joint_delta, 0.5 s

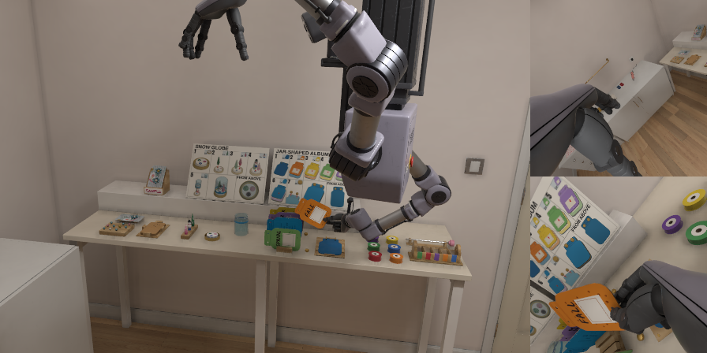R joints -48 23 102 -68 -43 -140, 260 -466 1024, 96 -13 -23, -23 -86 -46, 0, tips 15 43 122, 21 54 124, 5 53 123, -12 43 56, -28 40 51. L joints 25 136 69 -43 93 166, 293 484 1753, 0 0 -100, -100 0 0, 96, tips 15 12 123, 26 -105 124, 5 -106 125, -16 -106 122, -40 -102 103. Torso joints 754. Base. Camera -166 1358 1783, 35 -89 -29, -93 -37 2

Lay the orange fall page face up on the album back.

R524442530599473553500t504527486i499487494m500490494r500500500l500500500 B500500500
